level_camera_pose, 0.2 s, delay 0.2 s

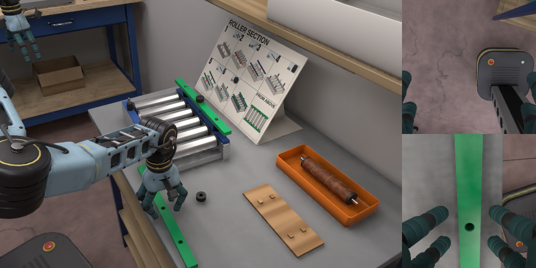R -93 660 598, 0 100 0, -90 0 -43, 40, tips 18 -28 131, 19 28 131, -19 28 131, -19 -28 131. L -611 489 1149, 0 100 0, 71 0 -71, 112, tips 19 66 131, 19 -66 131, -19 -66 131, -19 66 131. Base. Camera 1482, 0 59 81, 100 0 0
R477665399500600500410500457040t500500500i500500500m500500500r500500500 L347622537500600500571500429112t500500500i500500500m500500500r500500500 B500500500

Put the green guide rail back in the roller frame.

R477667399500600500410500457040m500501500
